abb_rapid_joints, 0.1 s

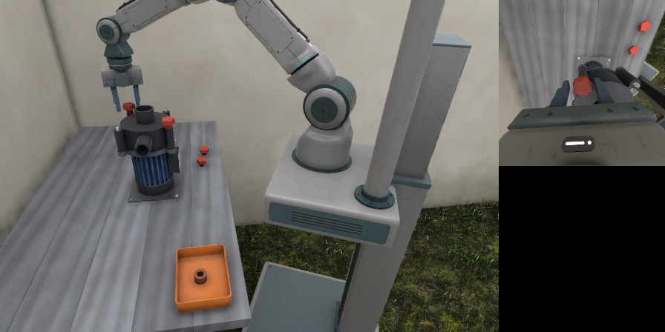R joints 9 42 16 76 -12 63 64, 666 2 1021, 0 0 -100, -83 -56 0, 47. Torso joints 561. Base. Camera 33 814 1401, 24 -82 -52, -96 -29 2
MoveAbsJ [9.3,42.0,15.7,76.3,-11.8,63.4,63.5], vmax, fine, tool0;
g_MoveTo 47.3;
Set_torso [560.9];
Set_base [0.0,0.0,0.0];

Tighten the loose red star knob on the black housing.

MoveAbsJ [13.5,43.1,22.6,76.1,-16.6,64.2,36.0], vmax, fine, tool0;
Set_base [0.1,0.0,0.0];
